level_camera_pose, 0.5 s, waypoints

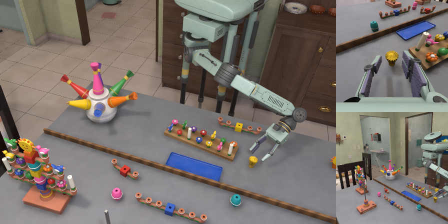R 442 1017 883, -68 53 -50, -59 0 81, 53. Base. Camera 1085, 2 66 75, 100 -3 0
R611754471432553450441500581053 B500500500

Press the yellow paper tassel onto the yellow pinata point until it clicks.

R605759466432553450441500581053
